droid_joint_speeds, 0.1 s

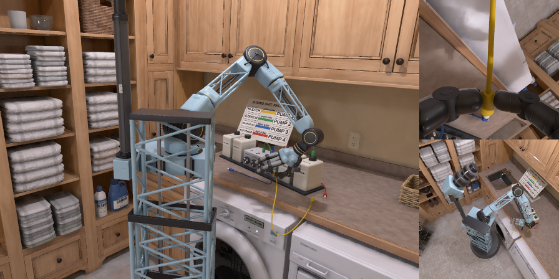R joints 32 55 -49 115 -125 -81 -47, 315 -390 1091, 18 59 -79, -39 78 49, 10, tips 0 -19 157, 30 95 176, 0 14 160, -30 94 176. Torso joints 728. Base. Camera -1172 -322 1669, 95 16 -27, 18 -98 2

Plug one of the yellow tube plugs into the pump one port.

[-0.38, -0.13, 0.03, 0.45, 0.16, 0.08, 0.43, 1.00, 0.000, 0.000, 0.000, 0.000, 0.000, 0.000, 0.000, 0.000, 0.000, 0.000, 0.000, 0.000, 0.000, 0.000, 0.000, 0.00]
